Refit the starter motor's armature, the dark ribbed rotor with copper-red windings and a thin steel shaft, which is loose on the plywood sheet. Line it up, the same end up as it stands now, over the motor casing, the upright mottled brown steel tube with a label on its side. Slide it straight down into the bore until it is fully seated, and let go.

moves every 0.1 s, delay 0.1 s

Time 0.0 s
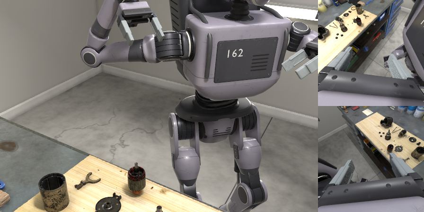C530 R493579481538560429413496450094e441611536 L596594458421561489502520598094e680615490

hold
R500503497
R499507492500499500500
R498514484
R498520477501498500500
R497525471501498500500
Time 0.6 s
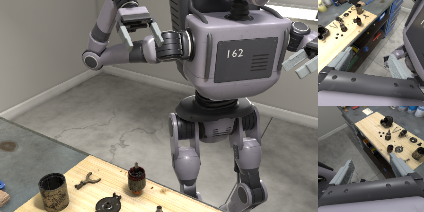C530 R492584476539560430414496449094e442613536 L596594458421561489502520598094e680615490

R497529466500498500500
R496532463500497500500
R496533462501497500500
R496533462501498500500
R496532462500498500500e499501497
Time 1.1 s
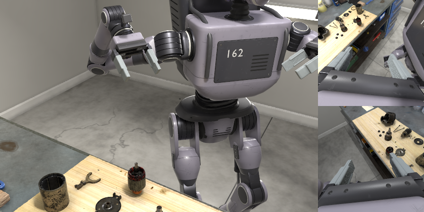C530 R489601457542562434417498445094e445620538 L596594458421561489502520598094e680615490

R495532462500498500500e497499493
R495533462501498500500e495495488
R495533462501498500500
R495533461501498500500
R494532463501498500500
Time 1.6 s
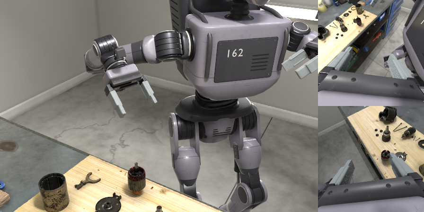C530 R487619437546562437419499441094e443618534 L596594458421561489502520598094e680615490

R495531464501498500500e492492477
R495527468500498500500
R496523472500499500500
R496518478500499500500
R497513484
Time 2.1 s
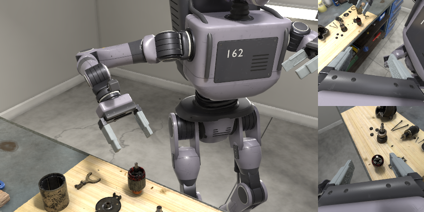C530 R484634420548563440422500438094e439613522 L596594458421561489502520598094e680615490

R498508491
R500503496
R500500499
hold
R500500500501500500488
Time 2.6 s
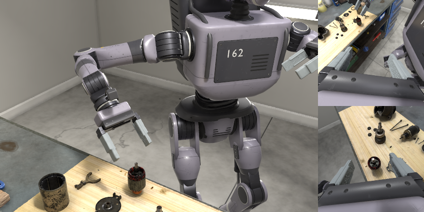C530 R484637417549563440422500437094e438611519 L596594458421561489502520598094e680615490

R501502499
R502506497500500500464
R503512494
R504516492500500500476e499499493
R505517491e499498491
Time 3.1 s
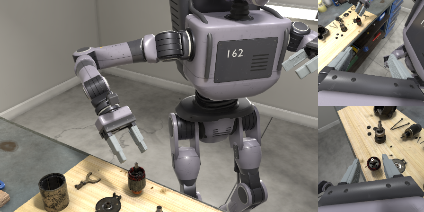C530 R485640415549563440422500437043e438610517 L596594458421561489502520598094e680615490

R504515492e499497492
R503511494e500499492
R502507496e500499495
R501504497
hold
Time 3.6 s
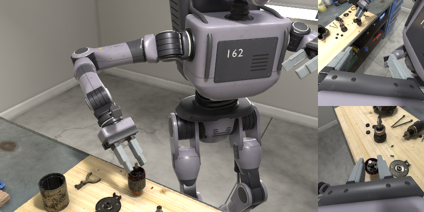C530 R486646412549563440422500437033e437610513 L596594458421561489502520598094e680615490

hold
R500500500500500500466
hold
hold
R500501500
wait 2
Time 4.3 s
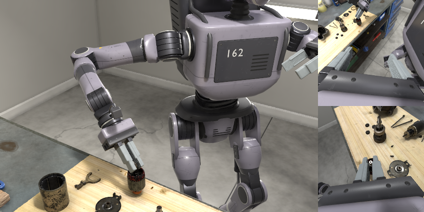C530 R486647411549563440422500437013e437609513 L596594458421561489502520598094e680615490

hold
hold
R499495500
R498488500500501500500
R496477499499502500500
R494470500499503500500
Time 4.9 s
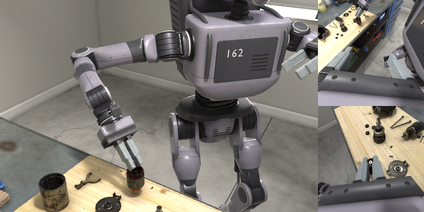C530 R486644411548564440422500438013e437609513 L596595458421561489502520598094e680615490

R489463499500505500500e500502502
R483460498500507500500e501503499
R473467496499511500500
R463478494499515500500
R458488494499517499500
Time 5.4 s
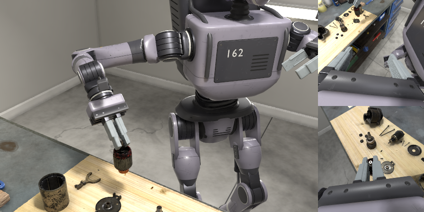C530 R478628410541564435415500447013e437610514 L596594458421561489502520598094e680615490

R460492494499516499500e501504506
R464496495500515500500e501504504
R468499495500513500500e501503502
R474500496500511500500
R478500497500509500500
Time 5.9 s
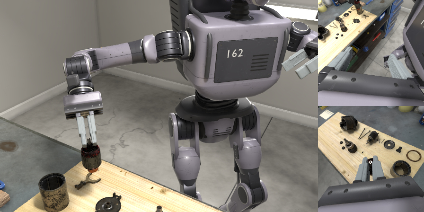C530 R456625408519564425403500475013e438611517 L596594458421561489502520598094e680615490

R484499498500507500500
R488499499499505500500
R494499500
R498499500
hold
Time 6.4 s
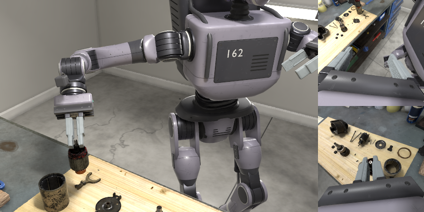C530 R449625407512563424401500484013e438611518 L596594458421561489502520598094e680615490

hold
R496499499500500499500
R491498498500500498500
R485498495500500498500
R480498493500500497500
R475498492500500496500
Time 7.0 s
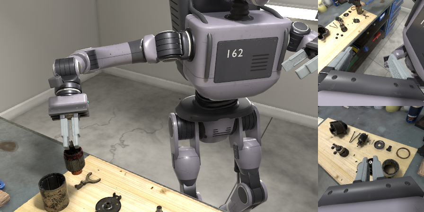C530 R445625406514564424401502484013e437610517 L596594458421561489502520598094e680615490

R471499492500500495500e500500489
R472502492500500495500e500501487
R476506492501501495500
R485511495501501495500
R493514498500500495500
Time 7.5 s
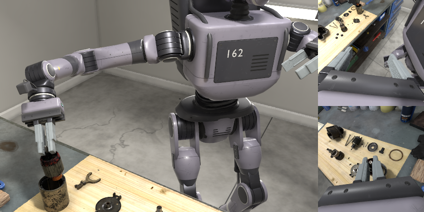C530 R431627402519563425402511485013e437609511 L596595458421561489502520598094e680615490

R497514500500500496500
R498510501501500497500
R499507501
R499505500
R498503500
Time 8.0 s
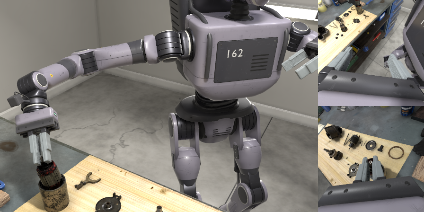C530 R429633401523563426403517485013e437609510 L596594458421561489502520598094e680615490

R496501500
R495500499
R495500499
R497501499499500502500
R500502500499500504500
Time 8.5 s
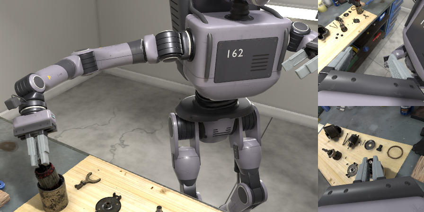C530 R427635401524563426403518484013e437609509 L596594458421561489502520598094e680615490

R503503501498501508500
R504504502498501510500
R505506502498500509500
R504507502499500508500
R503504501499500505500
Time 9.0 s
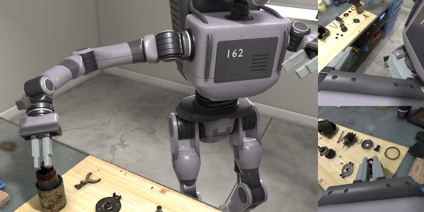C530 R429637401515563424401505485013e437609513 L596595458421561489502520598094e680615490

R501500501
hold
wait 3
R500497501
Re501504500
hold
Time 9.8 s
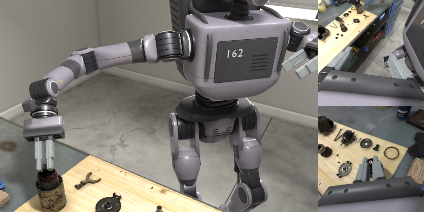C530 R429638401512563424401500484013e437609514 L596595458421561489502520598094e680615490

hold
hold
R501505501
R501510501
R500513500
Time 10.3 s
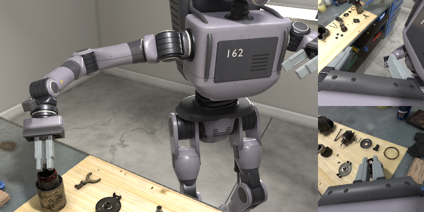C530 R429639401512563424401500484013e437610514 L596594458421561489502520598094e680615490

R500512500
R500511500
R500510501
R499512501502500500500
R499514502503501500500
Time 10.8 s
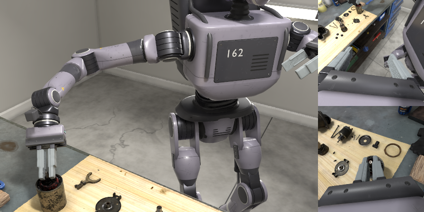C530 R429646401512563423401500484013e437611514 L596594458421561489502520598094e680615490

R498519503504501500500
R497525504506500500500e500502496
R497528504507500500500
R496527504507501499500
R496527504507501499500
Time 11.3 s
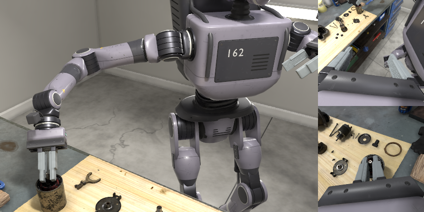C530 R430647401512564424401499484014e437611513 L596595459421560489502521598094e680615490

R496526504
R497518503505501499500
R498509502503501499500
R498500501501500499500
R499493501500500499500
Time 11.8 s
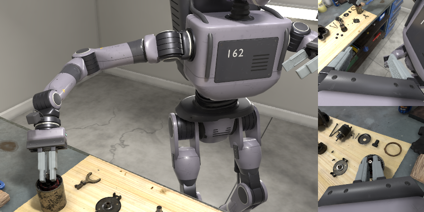C530 R430647401512564424401499484013e437611513 L596595458421560489502520598094e680615490

R499491500
hold
hold
hold
R501496501
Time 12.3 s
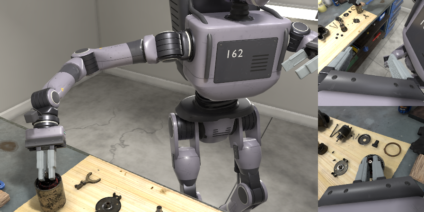C530 R429646401512564424401500484013e437610513 L596594458421561489502520598094e680615489

R501496501499500500508
R501500501
R501504501499500500518
R500503501
R499504502501500500540
R499498504501500500540e501504503
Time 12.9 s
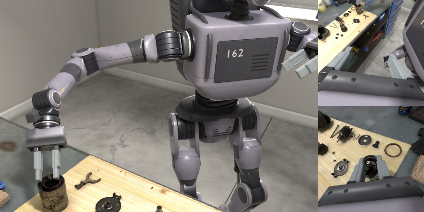C530 R429646401512563423401500484031e437610514 L596594458421560489502520598094e680615489

R499490507500500500533e501505506
R498480511e501503509
R498473514e501502510
R497468518e501502512
R496467521e501502512
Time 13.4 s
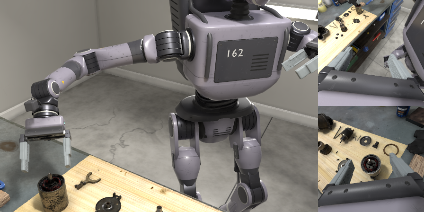C530 R429639405512563423401500484094e438612517 L596594458421561489502520598094e680614490

R496471520e501501510
R497476517e501501508
R498482513e501501505
R499487509
R499493504
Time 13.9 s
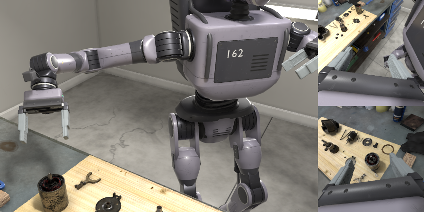C530 R427624415512563423401500485094e439613523 L596594458421561489502520598094e680615489

hold
R500500500
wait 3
R500501499
hold
hold
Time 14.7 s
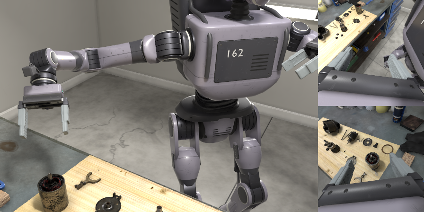C530 R427622416512563423401500485094e439613523 L596594458421561489502520598094e680615490

hold
hold
hold
hold
hold
